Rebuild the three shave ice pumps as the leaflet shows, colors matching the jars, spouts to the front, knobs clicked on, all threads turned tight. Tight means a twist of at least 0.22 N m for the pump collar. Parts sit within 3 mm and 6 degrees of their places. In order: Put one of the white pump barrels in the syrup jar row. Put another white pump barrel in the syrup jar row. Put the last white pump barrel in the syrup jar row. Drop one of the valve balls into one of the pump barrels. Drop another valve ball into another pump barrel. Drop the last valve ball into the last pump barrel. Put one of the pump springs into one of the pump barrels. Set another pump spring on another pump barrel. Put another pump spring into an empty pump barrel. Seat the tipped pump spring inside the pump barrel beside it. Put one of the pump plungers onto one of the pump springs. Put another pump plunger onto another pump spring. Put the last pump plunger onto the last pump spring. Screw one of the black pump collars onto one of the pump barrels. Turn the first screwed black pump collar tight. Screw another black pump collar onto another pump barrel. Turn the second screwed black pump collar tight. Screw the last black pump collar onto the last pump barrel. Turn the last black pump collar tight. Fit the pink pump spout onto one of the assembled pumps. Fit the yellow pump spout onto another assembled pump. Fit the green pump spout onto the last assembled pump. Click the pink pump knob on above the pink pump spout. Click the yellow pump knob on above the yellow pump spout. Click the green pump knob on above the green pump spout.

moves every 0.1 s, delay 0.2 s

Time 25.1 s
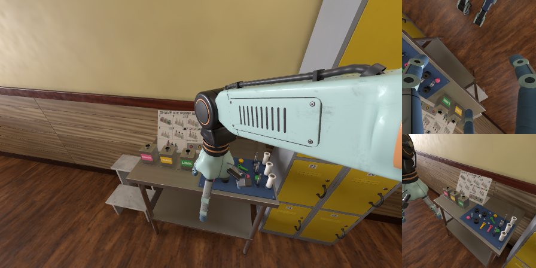C534 R505592321500600499402500482142t500418647i571541647m429541647e550510248 E490534

hold
B502501499
B506505495
B512510491
B518515486
B524520482
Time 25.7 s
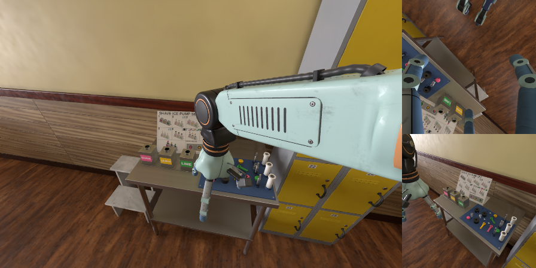C534 R505592321500600500402500482142t500418647i571541647m429541647e549510249 E490534

B529524478
B533527475
B537530472
B540533470
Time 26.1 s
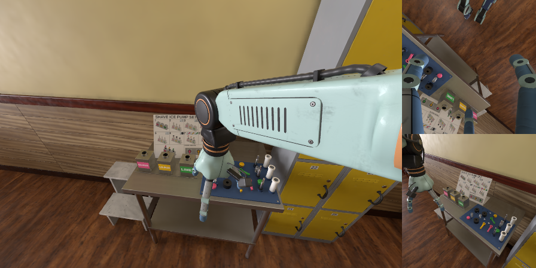C534 R505592321500600500402500482142t500418647i571541647m429541647e551510247 E490534

B542534468
B543534467
B544535467
B544535468
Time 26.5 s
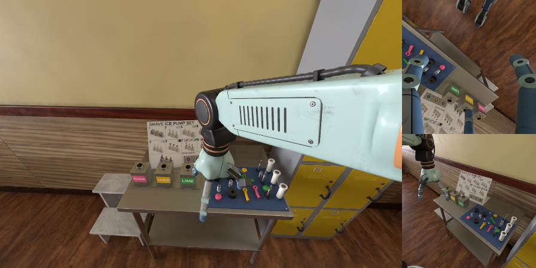C534 R506592321500600500402500482142t500418647i571541647m429541647e552510246 E490534

B543534468
B540532470
B537530472
B533527475
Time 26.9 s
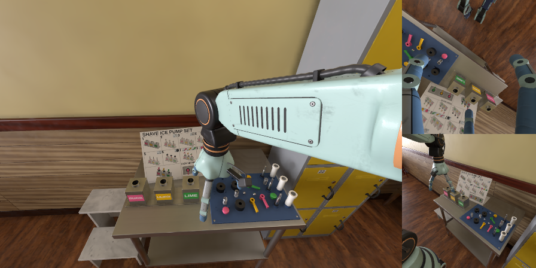C534 R506592321500600499402500482142t500418647i571541647m429541647e552510246 E490534

B528523478
B523519482
B519515485
B513510490
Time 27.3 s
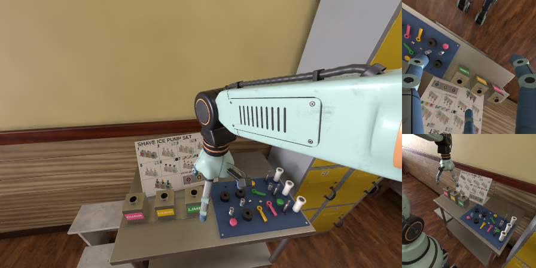C534 R506592321500600499402500482142t500418647i571541647m429541647e552510247 E490534

B506506495
hold
hold
hold
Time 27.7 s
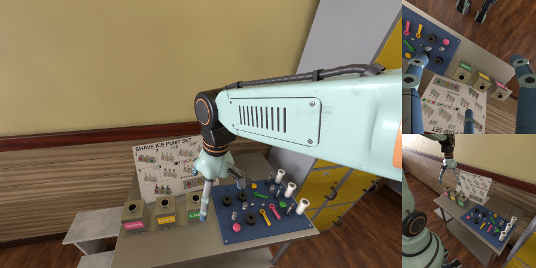C534 R506592321500600499402500482142t500418647i571541647m429541647e550510248 E490534

hold
hold
hold
hold
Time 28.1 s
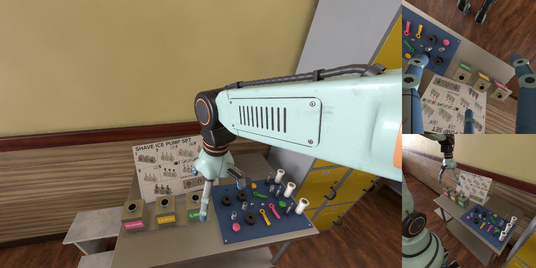C534 R505592321500600499402500482142t500418647i571541647m429541647e550510248 E490534

hold
hold
E496509
E484532
E469561
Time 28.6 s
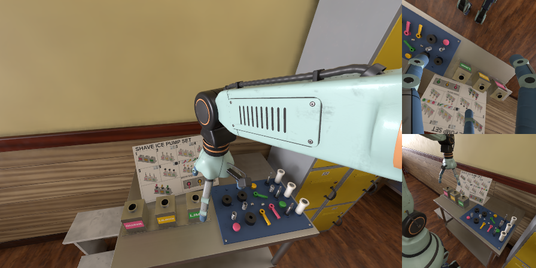C534 R505592321500600499402500482142t500418647i571541647m429541647e550510248 E490534

E459581
E460579
E472555
hold
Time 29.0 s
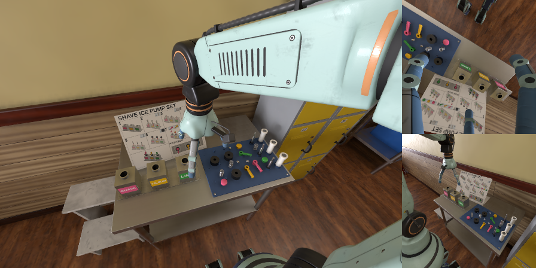C549 R494587324500600499405500470142t500418647i571541647m429541647e547505258 E483549

hold
hold
hold
hold
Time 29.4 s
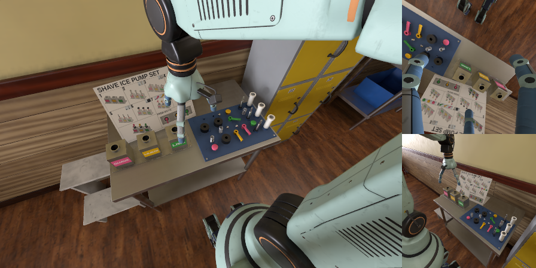C557 R487585326500600499407500463142t500418647i571541647m429541647e545503264 E479557

hold
R502490501t500504500i496498500m504498500
R507483504t500512500i490494500m510494500
R521490511i490494500m510494500
R535503518t500510499i491495499m509495499
R542513522t500507500i491495500m509495500
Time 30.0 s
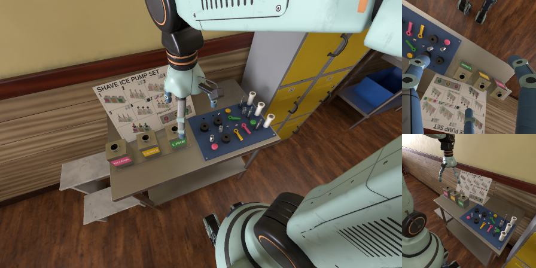C557 R488582326500600499407500463142t500421647i568539647m432539647e546503263 E479557

R542519522t500505500i490495500m510495500
R542522522t500505500i490494500m510494500
R542523523t500506500i490494500m510494500
R542524522t500507500i490494500m510494500
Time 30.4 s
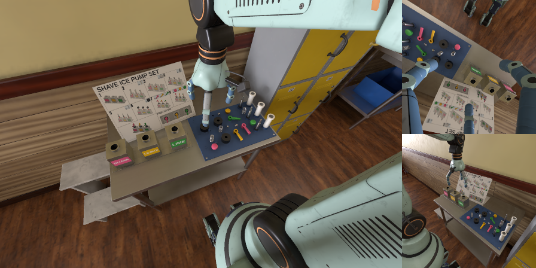C557 R503584335499600499407499463114t500434647i556532647m444532647e545503261 E479557

R542525522t500508500i490494500m510494500
R541525522t500509500i490494500m510494500
R541524522501501499500t500509500i490494500m510494500
R541525522t500509500i489494500m511494500
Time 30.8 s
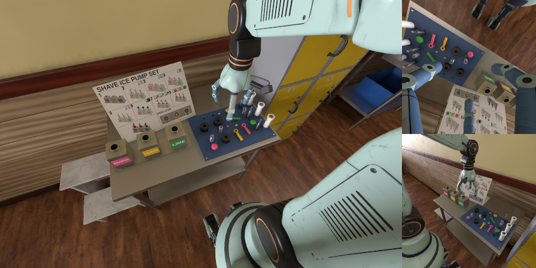C557 R522594344499600499407499463091t500441647i544525647m456525647e542503266 E479557

R541525522t500510500i495497500m505497500
R541525523t500512500i495497500m505497500
R542525523t500512500
R542525522500500499500t500504499i493496498m507496498
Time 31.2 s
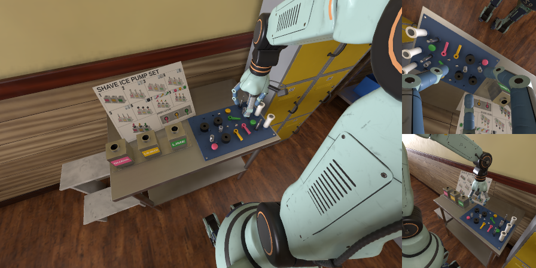C557 R542606355499600499407499464063t500454647i531518647m469518647e542505277 E479557

R541524522t500516495i477487490m523487490
R541525522t500505499i494497498m506497498
R541526522t500515496i487492494m513492494
R540527522t500495503i513507505m487507505
